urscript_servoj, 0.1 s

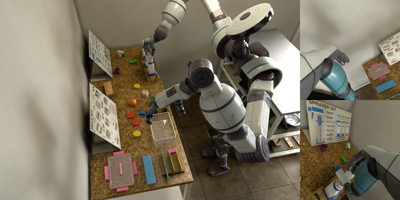R joints 7 123 -6 129 -115 67 -62, 533 -520 253, -1 -1 -100, 47 -88 0, 39, tips 21 28 153, 34 87 155, 9 88 154. L joints 108 58 -34 96 71 -111 24, 663 445 635, 0 0 -100, -100 0 0, 119, tips 21 14 152, 30 -130 154, 6 -130 154. Torso joints 495. Base. Camera 839 1047 1398, -12 -67 -73, -98 21 -3
servoj([0.1286, 2.1470, -0.1049, 2.2536, -2.0070, 1.1763, -1.0799]) # right
rq_move(172) # right
set_thumb([0.021, 0.028, 0.153]) # right
set_index([0.034, 0.087, 0.155]) # right
set_middle([0.009, 0.088, 0.154]) # right
servoj([1.8876, 1.0133, -0.5936, 1.6718, 1.2409, -1.9456, 0.4208]) # left
rq_move(0) # left
set_thumb([0.021, 0.014, 0.152]) # left
set_index([0.030, -0.130, 0.154]) # left
set_middle([0.006, -0.130, 0.154]) # left
set_torso([0.495])
set_base([0.000, 0.000, 0.0000])

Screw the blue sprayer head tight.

servoj([0.3315, 2.1296, -0.3413, 2.2755, -2.1438, 0.8490, -1.4544]) # right
servoj([1.8863, 1.0121, -0.5958, 1.6735, 1.2391, -1.9461, 0.4222]) # left
set_base([0.000, 0.000, -0.0001])
